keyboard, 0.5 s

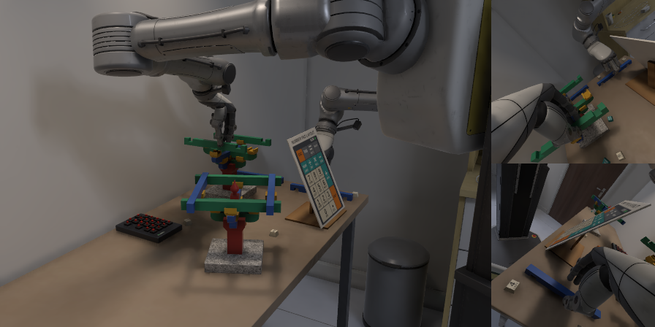R 226 464 1340, 0 100 0, -50 0 -87, 30, tips 15 28 134, 25 73 135, 7 74 135, -11 43 71. L -63 317 1259, -3 100 0, -48 -2 -88, 9, tips 16 -37 134, 26 -63 135, 7 -63 136, -11 -47 60. Base. Camera 1288, 0 29 96, 100 0 0

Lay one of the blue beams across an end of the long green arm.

R> f19 x17 thumb 1 8 0 index 0 -8 0 middle 0 -7 0 L> f5 i1 e1 l1 x9
